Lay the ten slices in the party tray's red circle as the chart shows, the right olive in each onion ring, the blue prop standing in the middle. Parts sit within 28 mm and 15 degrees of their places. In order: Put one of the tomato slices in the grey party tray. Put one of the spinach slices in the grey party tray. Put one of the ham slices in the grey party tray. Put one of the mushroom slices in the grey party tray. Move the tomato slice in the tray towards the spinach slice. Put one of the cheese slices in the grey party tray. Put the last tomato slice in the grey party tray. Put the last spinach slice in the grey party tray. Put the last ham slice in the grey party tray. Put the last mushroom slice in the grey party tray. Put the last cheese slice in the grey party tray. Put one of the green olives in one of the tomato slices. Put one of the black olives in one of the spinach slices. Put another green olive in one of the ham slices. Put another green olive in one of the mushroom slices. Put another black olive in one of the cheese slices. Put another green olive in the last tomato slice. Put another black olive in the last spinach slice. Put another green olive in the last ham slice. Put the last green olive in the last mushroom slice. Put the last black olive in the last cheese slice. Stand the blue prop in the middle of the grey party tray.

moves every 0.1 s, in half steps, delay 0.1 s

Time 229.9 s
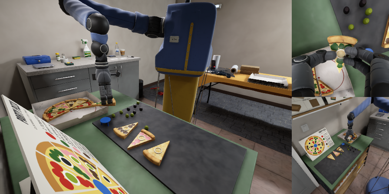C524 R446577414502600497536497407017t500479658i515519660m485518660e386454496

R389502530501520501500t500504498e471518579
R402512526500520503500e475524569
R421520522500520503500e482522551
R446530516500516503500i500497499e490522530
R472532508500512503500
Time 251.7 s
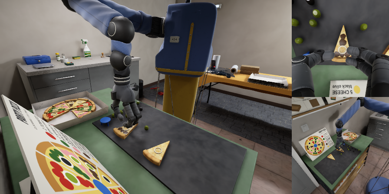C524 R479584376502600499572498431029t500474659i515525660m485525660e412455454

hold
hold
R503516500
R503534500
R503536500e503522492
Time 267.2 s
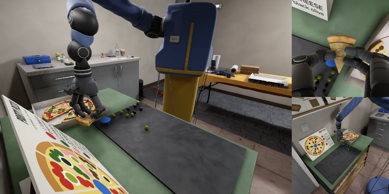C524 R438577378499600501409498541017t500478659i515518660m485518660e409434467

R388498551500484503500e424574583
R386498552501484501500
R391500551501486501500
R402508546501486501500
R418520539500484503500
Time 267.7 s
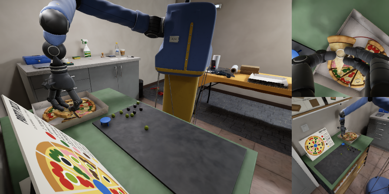C524 R408578392498600501404498527017t500478659i515518660m485518660e390448490

R446528525500486503500e478544527
R469534517501492501500e484548513
R487524507500496500500
R499506501499498501500
hold
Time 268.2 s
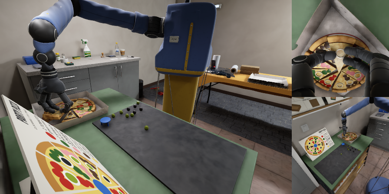C524 R394585398498600501402498518017t500478659i515518660m485518660e386455497

hold
hold
hold
R503508500
R501516499
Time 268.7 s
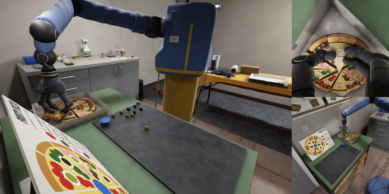C524 R394585398498600500402498517017t500478659i515518660m485518660e386455497

R501522499500498500500
R503522500
R503522503
R501516501
R501508501
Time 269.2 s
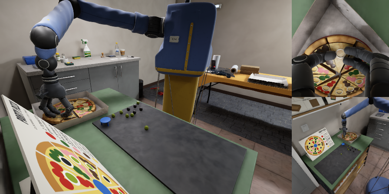C524 R394592398498600501401498516017t500478659i515518660m485518660e386458496

hold
hold
R503498503484498504500t500503498i500498499m500498499
R503496506467498507500t500499500i500499500m500499500
R503494511459500507500t500498500i500502500m500502500
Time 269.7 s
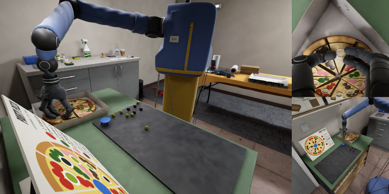C524 R394593397497600497401498516017t500479658i515518661m485518660e384459499

R503494509465500504500t500497500i500503500m500504501
R504498501492500500500t500496500i500505500m500505501
R504502496520500497500i500506500m500507501
R504504490535500496500m500508501e535478396
R503502494537500495500i500502500m500507502
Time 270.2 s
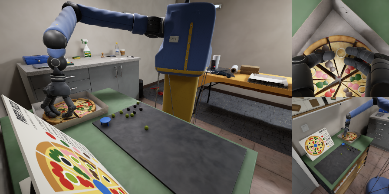C524 R394592398495598483401497516025t500474658i515523661m485520659e380462509

R501498499524500496500m500506502
R501498504t500499501
hold
hold
R503484500t500500501
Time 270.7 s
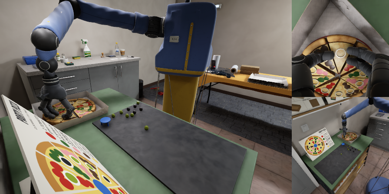C524 R394593398498600500401498516030t500474658i515525660m485527660e385459496

R504468499m500500501
R503446500m500498500
R506434503500502500500m500497500
R517428503500506500500
R528434503501512501500t500500499m500498499
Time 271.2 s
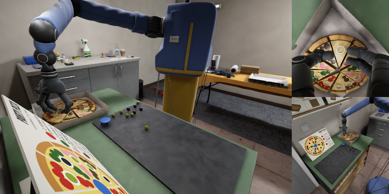C524 R394584398498600500401498516030t500474659i515525660m485526661e385455498

R545456503503520500500e509482489
R561474505501524499500e507490487
R564488505500522500500e504498490
R559494506500516500500
R538498505501508499500
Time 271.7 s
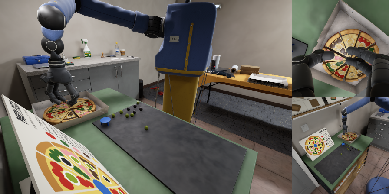C524 R406574399497600500406497533029t500474658i515525660m485525660e386450498

R514498503
hold
hold
Rt500500501m500501501
Rt500493508i500508507m500508508
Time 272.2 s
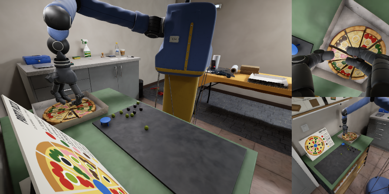C524 R410574399498600501407498536029t500474658i515525660m485525660e387450497

Rt500474518i500528517m500528518
Rt500455519i500551518m500550518
Rt500446511i500556510m500555510
Rt500459501m500538501
Rt500477496i500519497m500519497
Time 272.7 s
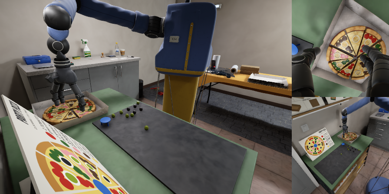C524 R410574399498600501407498536136t500422680i515580680m485580680e387450497

Rt500492497
hold
R504496501t500505500i500496500m500496500
R514496503499500499500t500513500i500487500m500488500
R525496503499500496500m500488500
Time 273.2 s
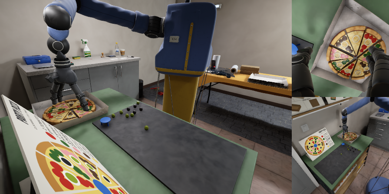C524 R411574399498600501407498536148t500414677i515585678m485585679e387450497

R537496503499500496500t500510500i500489500m500489500
R545496503t500507500i500489500m500489500
R554496503500504500500t500506500i500488500m500489500
R557498503500508500500t500506500i500489500m500489500
R555498505500510500500t500506500i500488500m500489500
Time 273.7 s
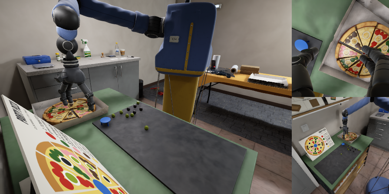C524 R421573399500600500407500538119t500427677i515568678m485568678e387450496

R555496505499512499500t500507500i500488500m500489500e507500485
R555496505499514499500t500508500i500488500m500489500
R555496505500514500500t500509500i500488500m500489500
R558498505500514500500t500509500i500488500m500489500
R557500503500514500500t500509500i500488500m500488500
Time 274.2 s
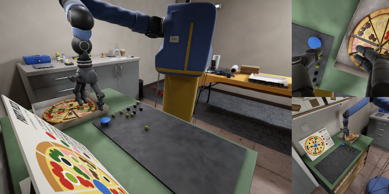C524 R435573400500600500413500549091t500438677i515551678m485552678e389450492

R555500505501514499500t500509500i500488500m500488500
R554500506501514499500t500509500i500488500m500488500
R557504506499516499500t500510500i500488500m500488500
R555506505499516499500t500511500i500489500m500488500e513508473
R554510503500514500500t500512500i500495500m500494500e513508470
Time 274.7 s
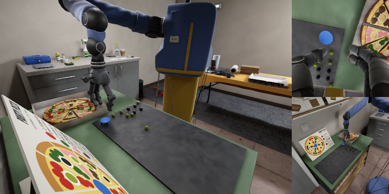C524 R451575401500600500421500561056t500454677i515531678m485533678e392451484

R551516503500514500500t500512500i500496500m500495500e513514470
R542522503500514500500t500512500e507516479
R530524505499514499500t500502499i500497499m500497499
R517520503499512499500t500503499i500496499m500495499
R510516502500508500500i500499500m500499500
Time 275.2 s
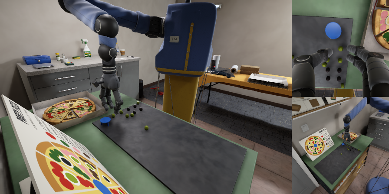C524 R460580402500600500429500570039t500466677i515527678m485528678e395454478

R504508501500504500500t500506500i500498500m500498500
Rt500508499i500497499m500497499
Rt500507499i500496499m500496499
Rt500499500i500502500m500502500
R503498500t500501501i500499501m500498501
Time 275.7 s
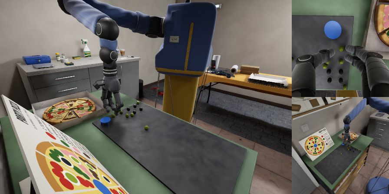C524 R460582402500600500431500572027t500474675i515523677m485523677e395455478

R504506501t500509501i500491501m500491501
R504514504
R504518504t500510500i500495500m500495500
R503518503i500497500m500497500
R503520503t500502499i500498499m500497499
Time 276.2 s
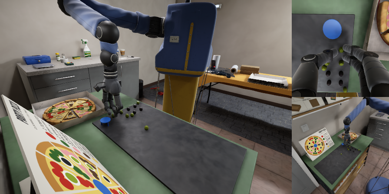C524 R461586402500600500431500572011t500483676i515516678m485516678e395457477

R503518503t500501500i500498500m500498500
R504508501t500502499i500498499m500498499
R503500500
R503498500t500503499
Ri500499500
hold
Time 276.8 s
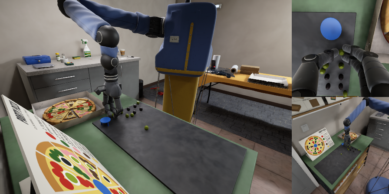C524 R461589402500600500431500572008t500484676i515515677m485514678e395460476

R501488501
R501478501
R501458501e498476510
R493444501
R463438502
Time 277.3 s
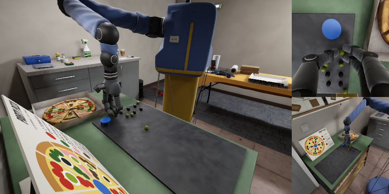C524 R460585402500600499431500572008t500485676i515515678m485514678e395457477

R432444502
R411462503
R400480503e475498552
R400492503e477500551
R400494500e480504545
